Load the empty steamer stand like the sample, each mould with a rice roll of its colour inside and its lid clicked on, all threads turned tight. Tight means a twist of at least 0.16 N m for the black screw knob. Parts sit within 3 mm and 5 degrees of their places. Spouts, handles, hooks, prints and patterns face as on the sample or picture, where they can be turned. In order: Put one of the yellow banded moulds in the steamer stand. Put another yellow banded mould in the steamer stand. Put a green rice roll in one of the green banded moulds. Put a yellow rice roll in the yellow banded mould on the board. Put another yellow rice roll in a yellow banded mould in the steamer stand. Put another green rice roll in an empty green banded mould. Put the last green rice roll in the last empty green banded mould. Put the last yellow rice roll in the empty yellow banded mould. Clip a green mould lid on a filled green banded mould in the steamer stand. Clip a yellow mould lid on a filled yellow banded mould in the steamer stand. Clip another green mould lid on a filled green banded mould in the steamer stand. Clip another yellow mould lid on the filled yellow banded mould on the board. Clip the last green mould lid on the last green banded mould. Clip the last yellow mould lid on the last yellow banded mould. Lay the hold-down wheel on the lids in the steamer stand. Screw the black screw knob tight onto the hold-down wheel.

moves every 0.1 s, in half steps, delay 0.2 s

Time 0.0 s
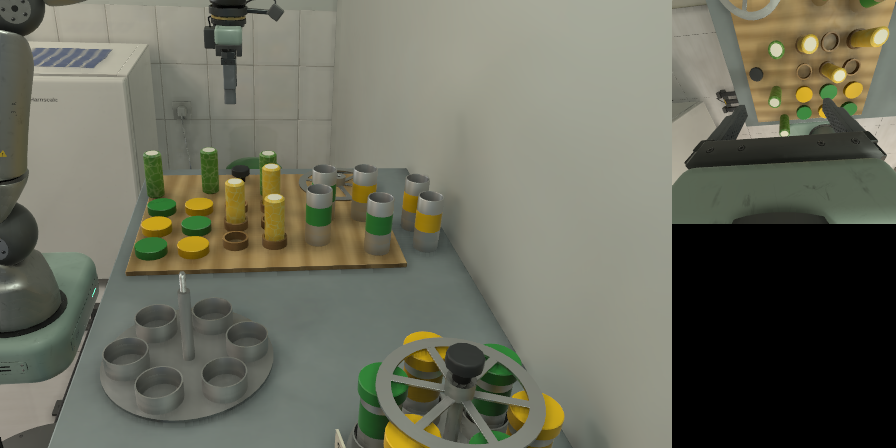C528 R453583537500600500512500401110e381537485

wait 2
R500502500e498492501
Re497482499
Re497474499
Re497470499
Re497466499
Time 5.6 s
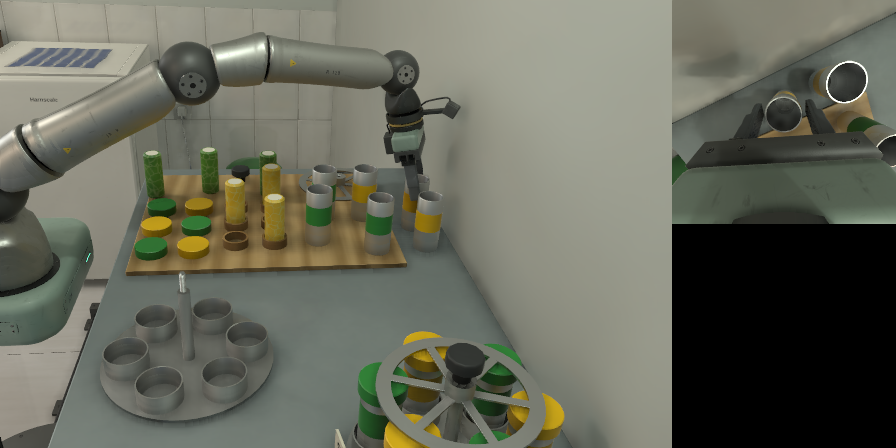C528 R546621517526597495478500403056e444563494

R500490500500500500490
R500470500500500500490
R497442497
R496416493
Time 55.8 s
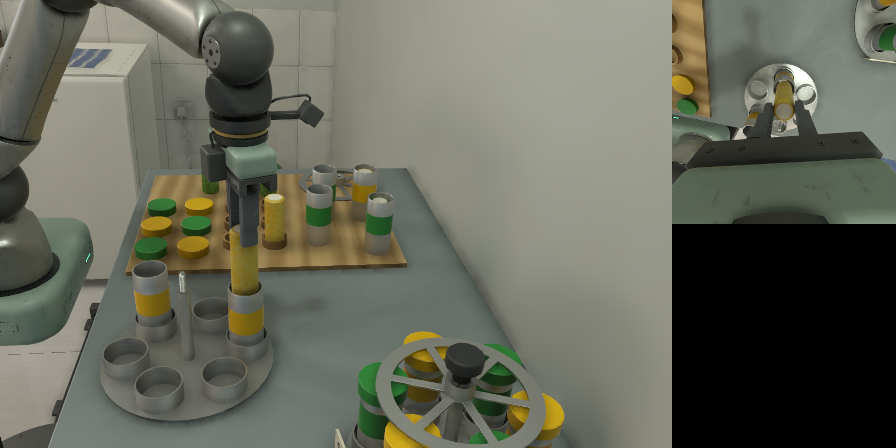C528 R474597417500600500546500411030e408526478

R501548502
R500526500498500501513
hold
R500502500500500500500
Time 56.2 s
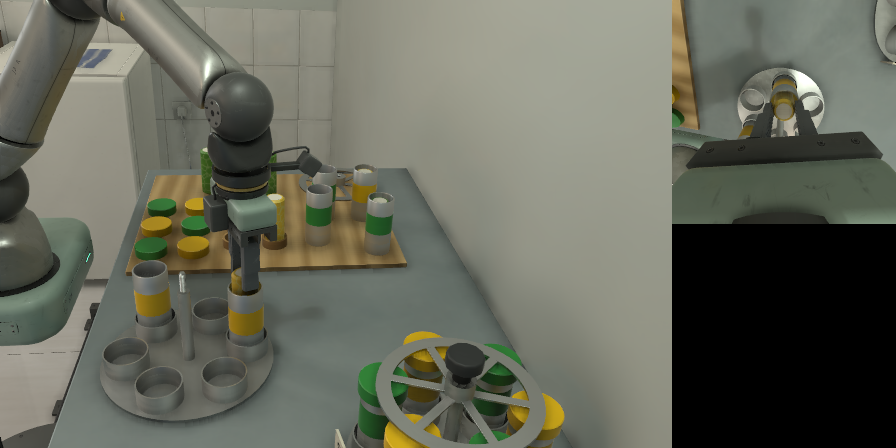C528 R475611417500600501546501411030e412528477

hold
R501498502
R499490509
R494480521500500500506
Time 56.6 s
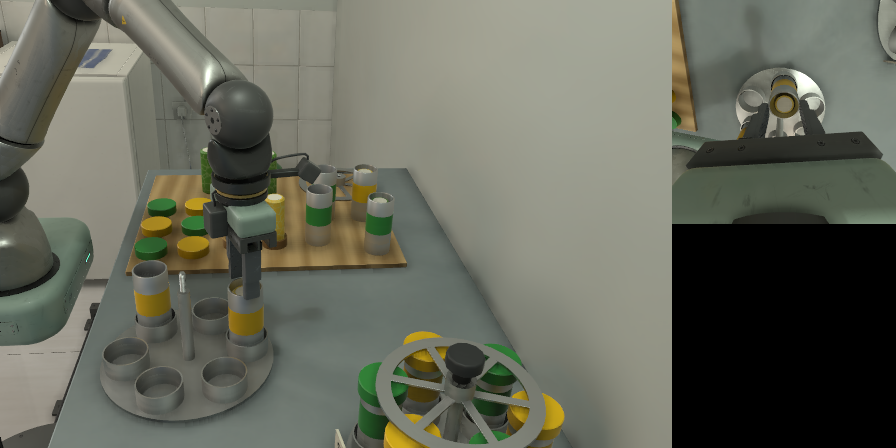C528 R474613417500600500546500411043e412529477

R486478548
R478480576
R475484594
R472488599e428472525
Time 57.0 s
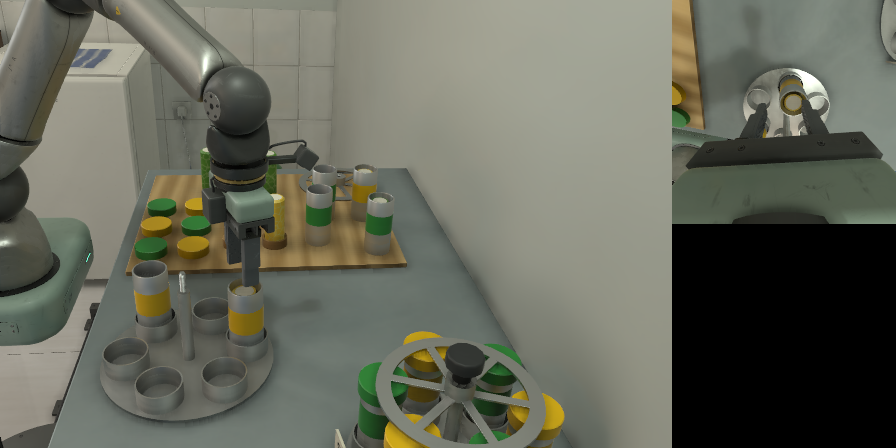C528 R473610421500600500546500411049e407526480

R473492601
R471494601
R473494601
R474496603
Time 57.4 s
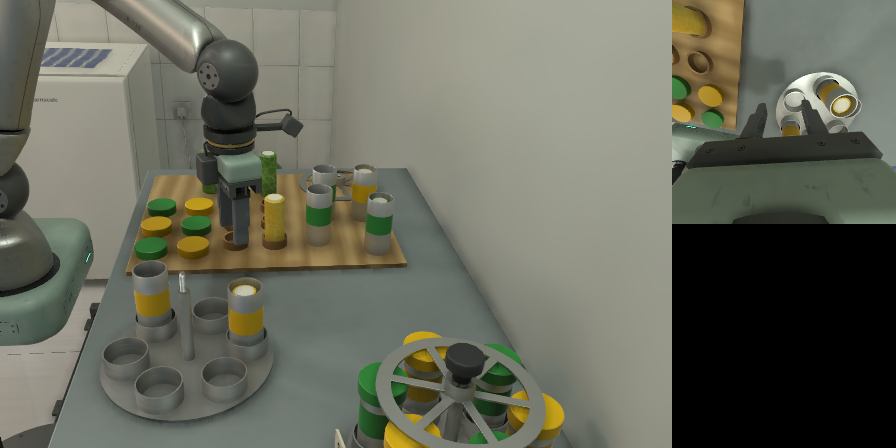C528 R468607442500600500546500411049e391519484

R473498601
R471496601
R473496601
R473498601
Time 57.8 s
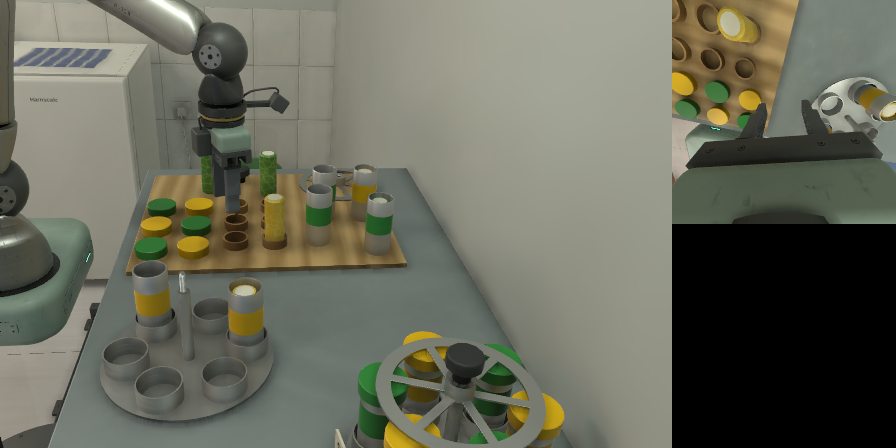C528 R461606467500600500546500411049e377516481

R473500601
R473498601
R473500601
R472500603500500500500
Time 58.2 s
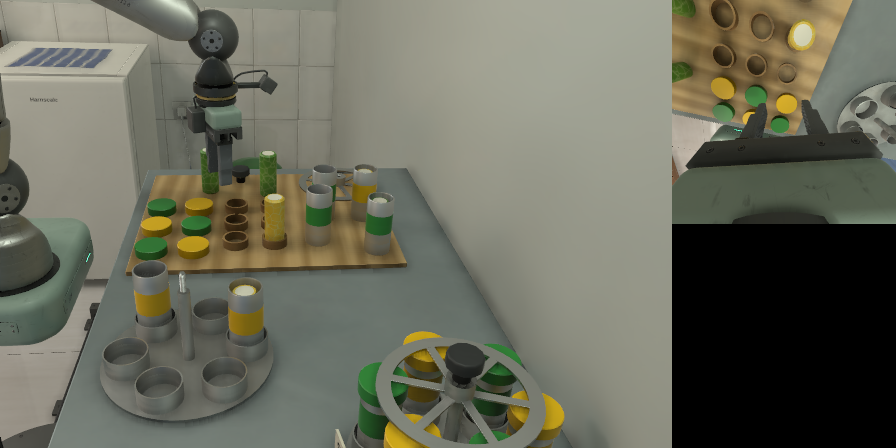C528 R455605490500600500546500411049e371515477

R473500601
R473502601
R473504601
R473506601
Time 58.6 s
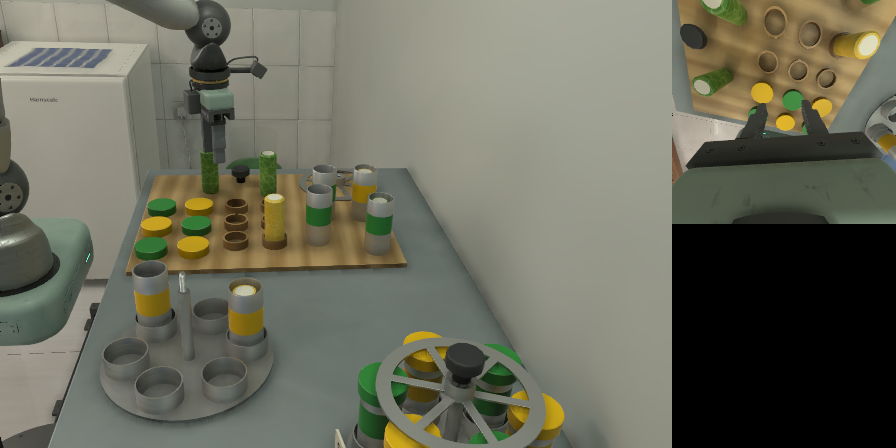C528 R448605513500600500546499411049e370515480

R474510596
R477514587
R485518559
R493522530
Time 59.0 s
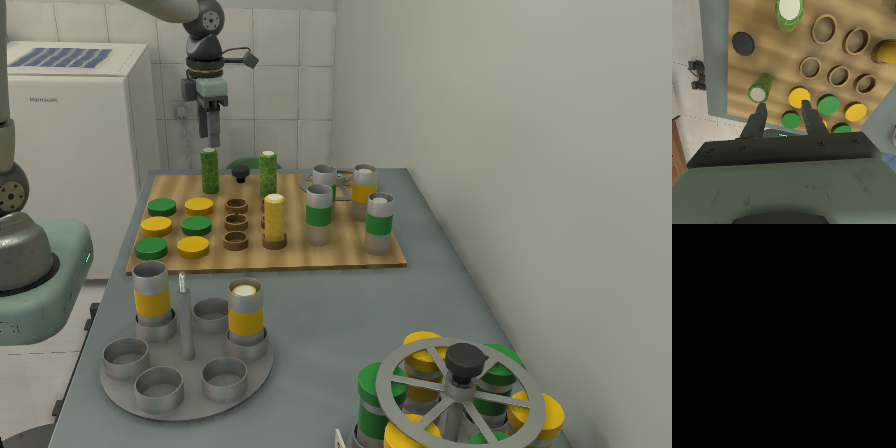C528 R442607535500600500546500411049e373516487

R497514509
R499504503
hold
hold
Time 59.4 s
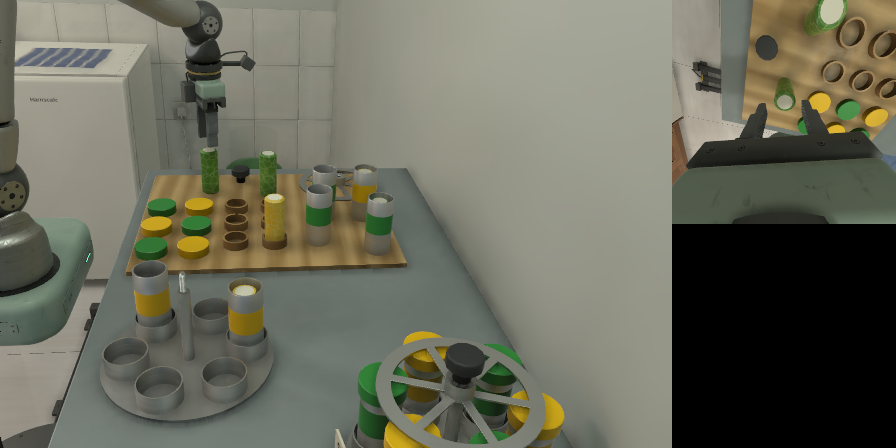C528 R440610544500600500546500411049e374516492

R501508497
R501520497
R499530498e502502518
R500532500
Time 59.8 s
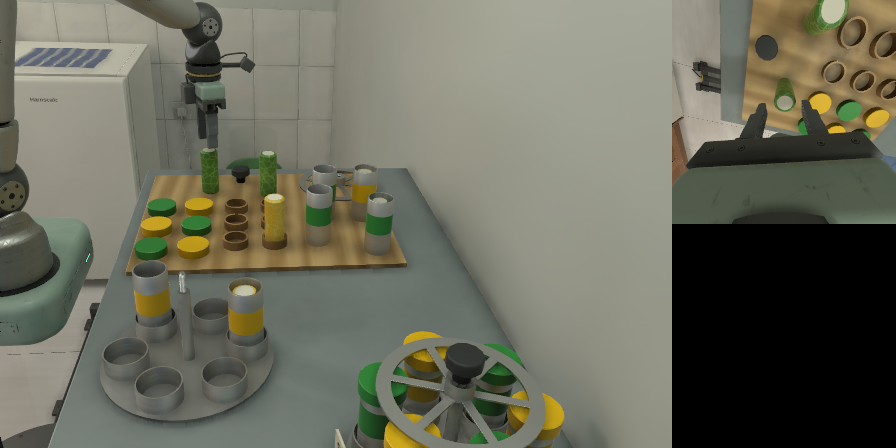C528 R440612543500600500546500411049e374516492

R500522500
R501514497
hold
hold
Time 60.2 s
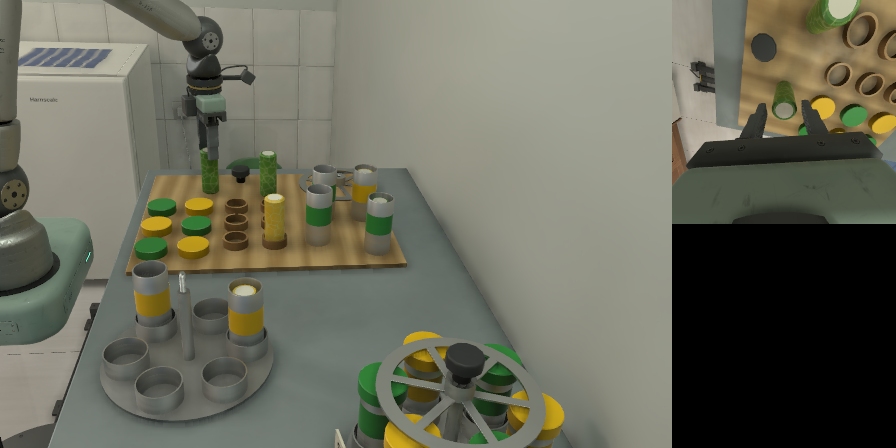C528 R440617543500600500546500411049e375517496

R500500500500500500480
hold
hold
hold
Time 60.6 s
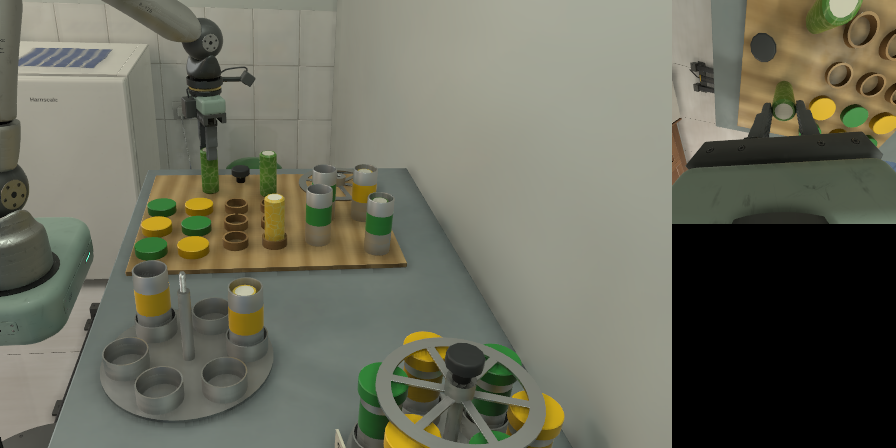C528 R440618543500600500546500411033e375517496

R500498500
R502482499
R502462499
R507446496
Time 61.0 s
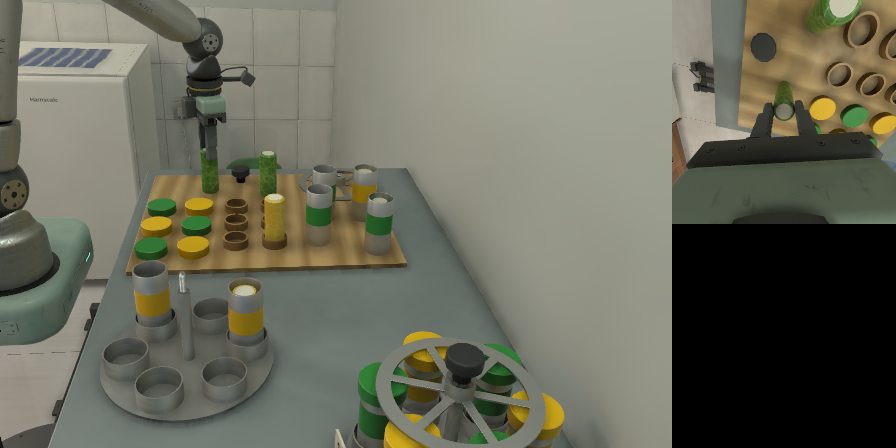C528 R440617543500600500546500411030e375517496

R518434492
R535430485
R550436480
R565446473
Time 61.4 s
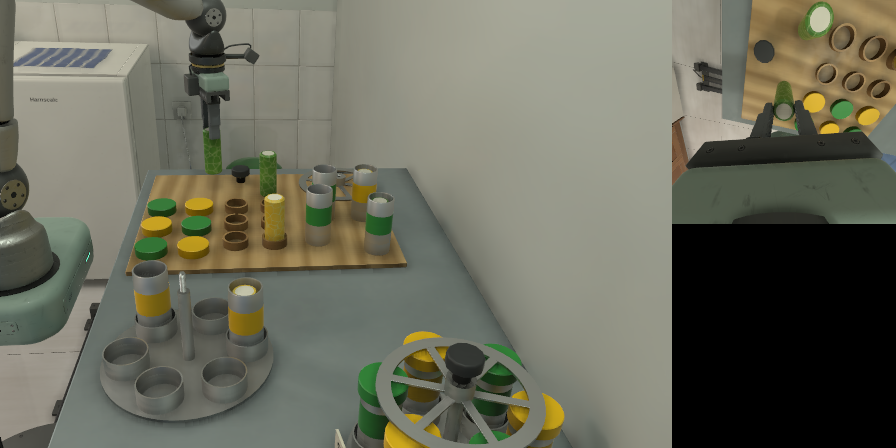C528 R443604542500600500546500411030e374516492

R574454468
R583462465
R589468462
R592476461
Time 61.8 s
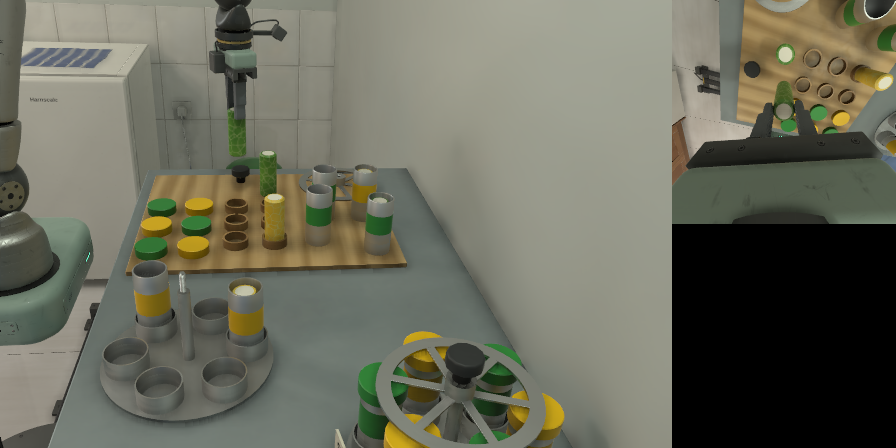C528 R458593536500600500546500411030e378517494

R594480460
R596482459
R594486460
R589492462e574542523
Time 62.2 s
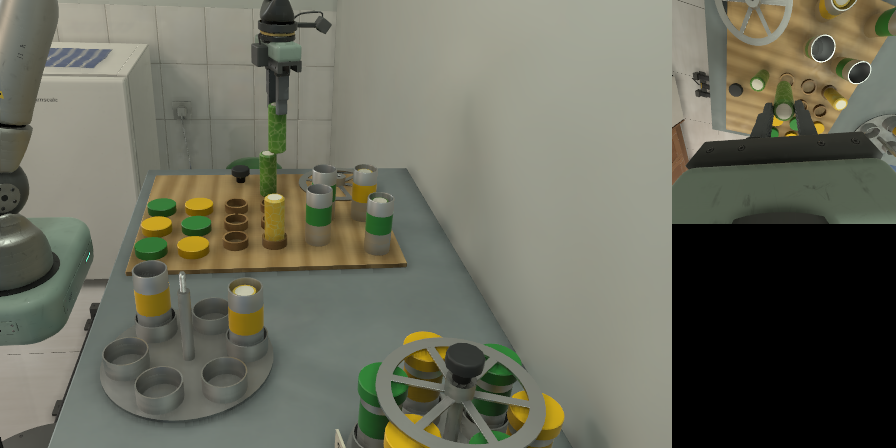C528 R479587527500600500546500411030e390522502

R580500467
R554512479
R526518488
R510512497
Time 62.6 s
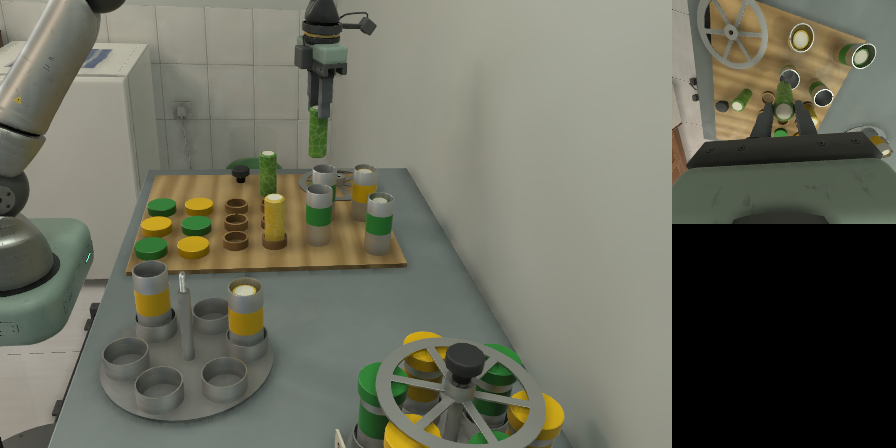C528 R496586519500600500546500411030e407531506

R502504499
hold
hold
R500512500
